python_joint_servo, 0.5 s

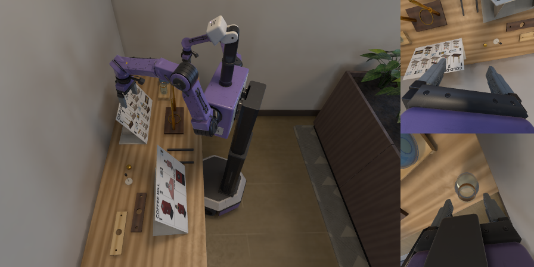R joints 110 68 38 71 -50 -71 15, 491 -562 864, 0 0 -100, 0 -100 0, 74. L joints 166 2 6 92 22 -88 32, 498 220 1207, 0 0 -100, 0 100 0, 94. Torso joints 791. Base. Camera -127 950 2109, 18 -58 -80, -94 -34 4
right.servo_j([1.912, 1.179, 0.656, 1.242, -0.873, -1.247, 0.254])
right.gripper.move(0.074)
left.servo_j([2.895, 0.035, 0.099, 1.610, 0.389, -1.534, 0.553])
left.gripper.move(0.094)
torso.move(0.791)
base.move(0.000, 0.000, 0.000)

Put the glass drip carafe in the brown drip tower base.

right.servo_j([1.761, 1.108, 0.661, 1.156, -0.828, -1.113, 0.165])
left.servo_j([2.896, 0.035, 0.099, 1.611, 0.389, -1.533, 0.553])
